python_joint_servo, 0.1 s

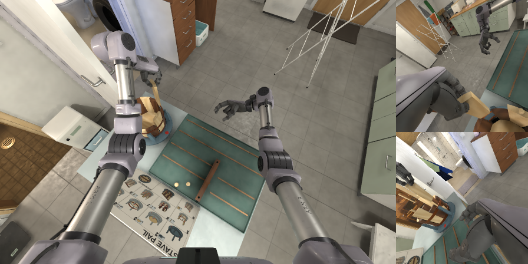R joints 42 7 49 67 -91 7, 576 -120 186, -55 78 -31, 82 43 -37, 64, tips 14 7 124, 24 86 125, 5 86 126, -11 40 66, -27 38 59. L joints 54 0 70 27 -105 -47, 655 204 333, -6 9 -99, -53 84 11, 10, tips 15 -34 124, 21 -59 126, 5 -59 124, -12 -43 55, -28 -40 51. Torso joints 569. Base. Head 0 69. Camera 216 0 856, 36 0 -93, 0 -100 0
right.servo_j([0.724, 0.124, 0.850, 1.177, -1.588, 0.118])
right.gripper.move(0.064)
right.move_thumb(0.014, 0.007, 0.124)
right.move_index(0.024, 0.086, 0.125)
right.move_middle(0.005, 0.086, 0.126)
right.move_ring(-0.011, 0.040, 0.066)
right.move_little(-0.027, 0.038, 0.059)
left.servo_j([0.943, 0.007, 1.222, 0.474, -1.832, -0.812])
left.gripper.move(0.010)
left.move_thumb(0.015, -0.034, 0.124)
left.move_index(0.021, -0.059, 0.126)
left.move_middle(0.005, -0.059, 0.124)
left.move_ring(-0.012, -0.043, 0.055)
left.move_little(-0.028, -0.040, 0.051)
torso.move(0.569)
base.move(0.000, 0.000, 0.000)
head.move(0.001, 1.200)

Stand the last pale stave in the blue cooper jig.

right.gripper.move(0.065)
right.move_thumb(0.015, 0.007, 0.124)
right.move_middle(0.005, 0.087, 0.126)
left.servo_j([0.933, 0.006, 1.222, 0.467, -1.824, -0.817])
left.gripper.move(0.000)
left.move_thumb(0.017, -0.050, 0.118)
left.move_index(0.020, -0.049, 0.122)
left.move_middle(0.005, -0.053, 0.122)
left.move_ring(-0.012, -0.042, 0.056)
left.move_little(-0.027, -0.040, 0.051)
